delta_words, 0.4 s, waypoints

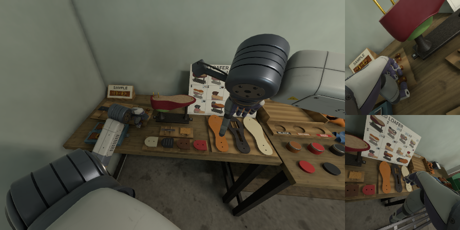R 176 270 278, 0 100 0, 61 0 79, 96, tips 15 -12 123, 21 106 124, 4 106 125, -13 107 122, -28 104 102. L -182 520 523, 3 99 14, -16 14 -98, 10, tips 17 -29 106, 18 -65 108, 6 -44 74, -10 -40 66, -22 -39 59. Base. Head 38 42. Camera 532, 0 66 75, 100 0 0

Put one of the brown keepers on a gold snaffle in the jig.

R right 0 L down 5 close 4t500495500i500505500m500500500r500500500l500500500 B500500500
